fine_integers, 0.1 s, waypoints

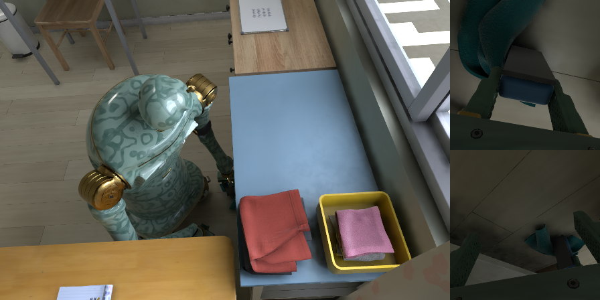R 357 -25 195, 1 40 -91, -99 -9 -5, 105. L 258 284 99, 11 -5 -99, -80 -60 -6, 49. Base. Camera 789 -323 1695, -36 41 -83, 81 59 -6
35734,-2456,19475,-20746,18793,3805,10460,25767,28392,9889,-28050,13977,-1951,4921,0,0,0

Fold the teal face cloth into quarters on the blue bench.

35728,-2469,19419,-20761,18871,3655,10460,25895,27686,10405,-28047,13971,-1947,3925,13,49,3
